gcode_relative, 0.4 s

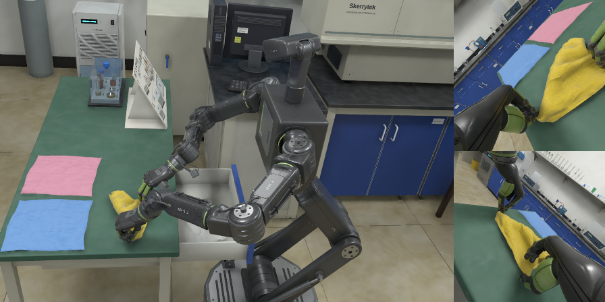R 496 45 821, 23 10 -97, 88 39 25, 30, tips 15 25 124, 24 69 125, 7 70 125, -10 40 66, -21 39 59. L 562 239 826, 1 0 -100, -96 29 0, 0, tips 14 -42 124, 26 -46 124, 7 -47 126, -10 -43 56, -22 -42 51. Base. Camera 486 1371 1918, -15 -82 -55, -99 12 9

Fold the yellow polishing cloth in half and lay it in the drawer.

T1 G91 G1 X0.0 Y0.0 Z0.0 A0.0 B0.0 C0.0 S33.3
T2 G91 G1 X2.0 Y6.0 Z-0.5 A-0.3 B-0.1 C0.2 S0.0
